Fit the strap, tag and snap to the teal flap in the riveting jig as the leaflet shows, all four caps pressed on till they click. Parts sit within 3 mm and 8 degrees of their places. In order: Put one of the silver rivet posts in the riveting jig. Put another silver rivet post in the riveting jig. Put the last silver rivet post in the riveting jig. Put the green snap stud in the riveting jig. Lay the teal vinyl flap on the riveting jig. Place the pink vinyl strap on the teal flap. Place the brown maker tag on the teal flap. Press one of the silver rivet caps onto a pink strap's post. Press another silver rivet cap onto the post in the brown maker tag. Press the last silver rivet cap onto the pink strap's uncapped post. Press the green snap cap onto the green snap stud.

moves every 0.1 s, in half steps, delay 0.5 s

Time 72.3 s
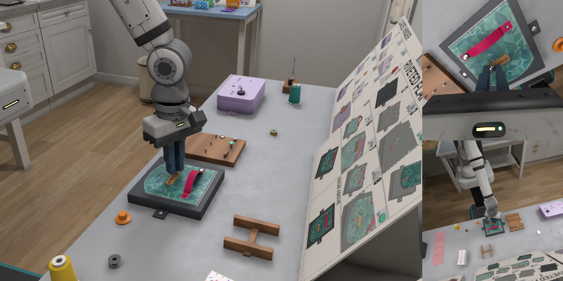C530 R485613412500600500427500432011e431478419

R498508501
R500512500
R500512500
R498512501
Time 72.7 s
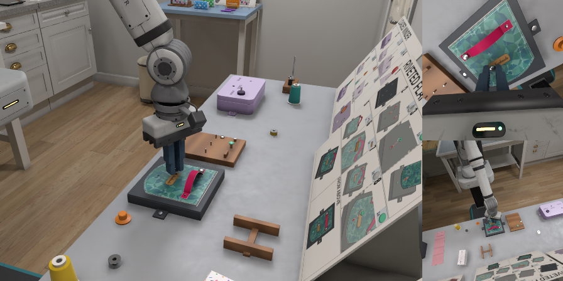C530 R485614412500600500426500432011e432479419

hold
hold
R498502501
R498496501
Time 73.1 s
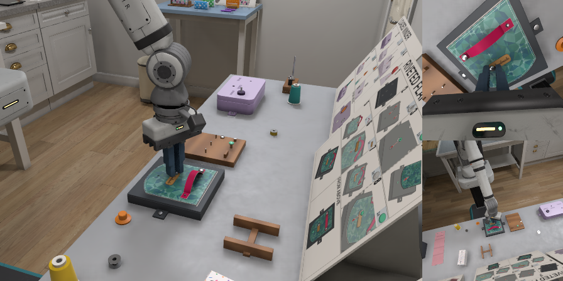C530 R485615412500600500426500432011e432479419

R498494501
hold
hold
hold
hold
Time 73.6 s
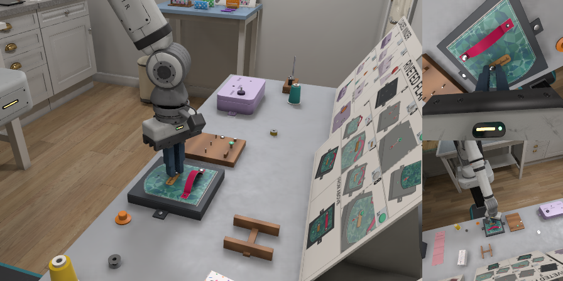C530 R485615412500600500426500432011e432479419

hold
R497502499
R497504499500500500514
R497504499500500500507
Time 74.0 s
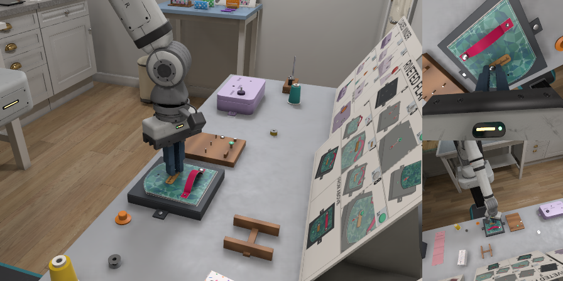C530 R485614412500600500426500432011e432479419

hold
hold
hold
hold
hold
